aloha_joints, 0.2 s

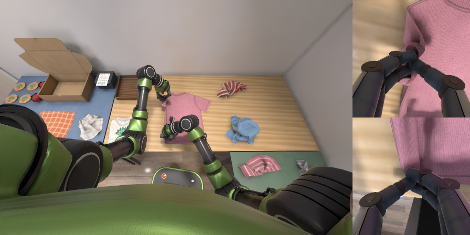R joints -37 -5 111 46 -81 118, 336 102 47, -4 21 -98, 20 -96 -21, 0, tips 0 -2 143, 12 0 145, -12 4 146. L joints 2 18 93 40 -98 114, 587 167 90, -1 -1 -100, 26 -97 1, 0, tips 0 6 145, 12 -2 145, -12 -4 147. Torso joints 627. Base. Head 9 63. Camera 96 10 813, 45 7 -89, 15 -99 0
[0.032, 0.322, 1.616, 0.692, -1.710, 1.987, 0.00, 0.000, 0.006, 0.145, 0.012, -0.002, 0.145, -0.012, -0.004, 0.147, -0.645, -0.079, 1.931, 0.806, -1.415, 2.065, 0.00, 0.000, -0.002, 0.143, 0.012, 0.000, 0.145, -0.012, 0.004, 0.146, 0.627, 0.000, 0.000, 0.000, 0.152, 1.099]

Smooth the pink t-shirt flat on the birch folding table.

[0.021, 0.324, 1.612, 0.682, -1.705, 1.992, 0.00, 0.000, -0.022, 0.126, 0.012, 0.019, 0.133, -0.012, 0.020, 0.133, -0.635, -0.084, 1.931, 0.818, -1.415, 2.055, 0.00, 0.000, 0.023, 0.126, 0.012, -0.018, 0.134, -0.012, -0.018, 0.133, 0.627, 0.000, 0.000, 0.000, 0.151, 1.099]
